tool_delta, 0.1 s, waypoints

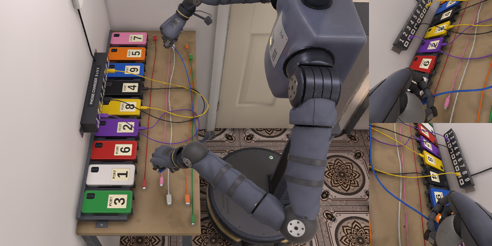R -57 1040 1133, -18 97 17, -66 1 -75, 0, tips 17 41 107, 19 53 108, 7 45 63, -10 43 56, -22 42 51. L -57 1043 557, -8 99 -7, 77 2 -63, 0, tips 18 -41 106, 19 -53 107, 6 -45 63, -10 -43 56, -22 -42 51. Base. Camera 1144, 0 82 58, 100 0 0

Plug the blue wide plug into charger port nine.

R490557486491500469500t502514491i502488492m500501499r500500500l501500499 L516429481504502534500t503480485i504519486m500501501r500500500l501501500 B500500500
